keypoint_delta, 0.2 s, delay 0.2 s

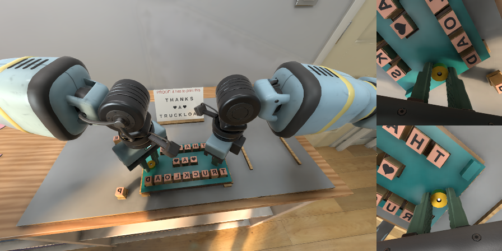R 87 359 205, 0 100 0, 57 0 82, 22. L -107 358 185, -1 100 0, -65 -1 -76, 22. Base. Head 0 47. Camera 1222, 0 73 68, 100 0 0

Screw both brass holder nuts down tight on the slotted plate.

R500500501503500534496500467 L502500501507500532492500466 B500500500 E500500
